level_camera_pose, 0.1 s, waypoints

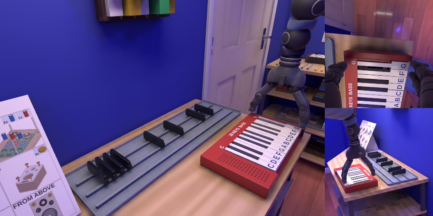R 407 359 681, -1 100 0, 74 0 -67, 151, tips 0 -88 177, 15 85 179, -15 85 179. Base. Camera 438, -1 43 90, 100 3 0
R602590420499600500574500433151t500500500i500500500m500500500 B500500500

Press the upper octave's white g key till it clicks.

R598590425500600500575500433152t500499500i500502499m500502500 B500500499
